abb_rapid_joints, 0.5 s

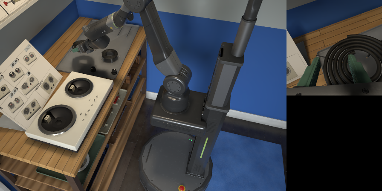R joints 8 35 88 68 -4 122, 699 -128 177, 83 -18 -53, -28 -95 -10, 51. Torso joints 487. Base. Camera 3 861 1016, 19 -65 -74, -96 -28 0
MoveAbsJ [8.1,34.6,88.3,67.7,-3.9,121.9], vmax, fine, tool0;
g_MoveTo 50.7;
Set_torso [487.3];
Set_base [0.0,0.0,0.0];

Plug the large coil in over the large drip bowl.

MoveAbsJ [-5.7,32.0,93.5,81.0,-15.2,114.2], vmax, fine, tool0;
g_MoveTo 40.9;
Set_base [0.1,0.0,0.0];
